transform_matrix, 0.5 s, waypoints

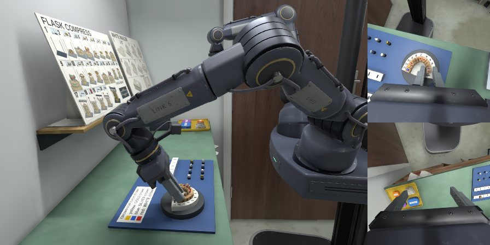R 410 -204 259, 0 0 -100, 0 100 0, 110. L 458 371 59, -47 -15 -87, -31 95 0, 19. Camera 325 804 368, 24 -93 -27, -97 -23 -5
right matrix: -1.000 0.000 -0.002 0.410 0.000 1.000 0.000 -0.204 0.002 0.000 -1.000 0.259; gripper: 0.110
left matrix: -0.828 -0.309 -0.469 0.458 -0.268 0.951 -0.154 0.371 0.493 -0.002 -0.870 0.059; gripper: 0.019

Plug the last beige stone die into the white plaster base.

left matrix: -0.854 -0.195 -0.483 0.467 -0.168 0.981 -0.099 0.357 0.493 -0.003 -0.870 0.088; gripper: 0.022
